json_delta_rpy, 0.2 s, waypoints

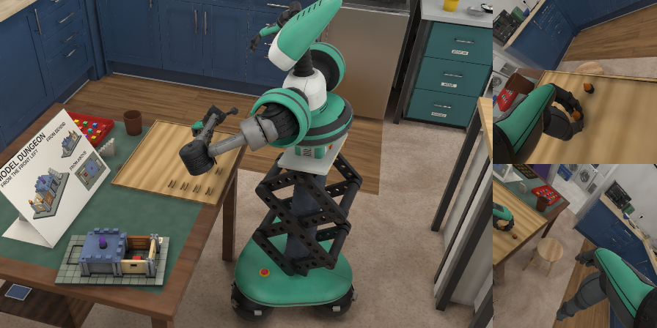R 336 -341 316, 1 0 -100, 98 20 1, 96, tips 15 -12 123, 21 106 124, 4 106 125, -13 107 122, -28 104 102. L 448 7 23, 0 1 -100, -88 47 0, 12, tips 15 -31 124, 24 -60 125, 6 -57 125, -10 -40 59, -21 -40 54. Base. Camera -383 1481 1255, 31 -72 -62, -90 -42 4

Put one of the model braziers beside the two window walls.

{"right": {"position": {"x": -0.1, "y": 0.1, "z": 0.1}, "thumb": {"thumb_x": 0.0, "thumb_y": 0.1, "thumb_z": 0.0}, "index": {"index_x": 0.0, "index_y": -0.1, "index_z": 0.0}}, "left": {"position": {"x": -0.6, "y": 2.1, "z": 9.7}, "grip": 0.00, "thumb": {"thumb_x": 2.1, "thumb_y": -10.1, "thumb_z": -3.1}, "index": {"index_x": -1.3, "index_y": 6.1, "index_z": -1.9}, "middle": {"middle_x": -0.1, "middle_y": 3.2, "middle_z": -2.0}, "ring": {"ring_x": 0.0, "ring_y": -1.1, "ring_z": -2.1}, "little": {"little_x": 0.0, "little_y": -1.0, "little_z": -2.0}}, "base": {"forward": 0.1, "left": -0.1, "turn_left": 0.0}}
